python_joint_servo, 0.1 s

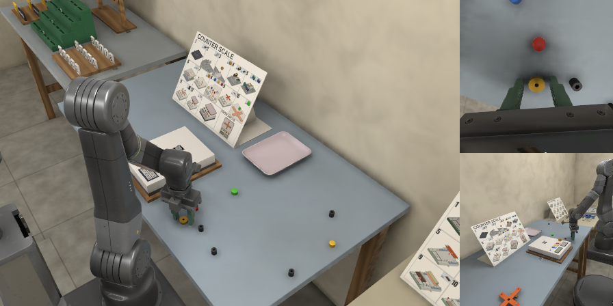R joints -37 15 126 0 39 8, 298 99 17, 0 0 -100, 49 -87 0, 42. Torso joints 382. Base. Camera -113 -708 1050, 45 61 -65, 80 -60 -1
arm.servo_j([-0.648, 0.254, 2.202, 0.004, 0.684, 0.138])
arm.gripper.move(0.042)
torso.move(0.382)
base.move(0.000, 0.000, 0.000)

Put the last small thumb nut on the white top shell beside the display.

arm.servo_j([-0.647, 0.263, 2.207, 0.004, 0.670, 0.138])
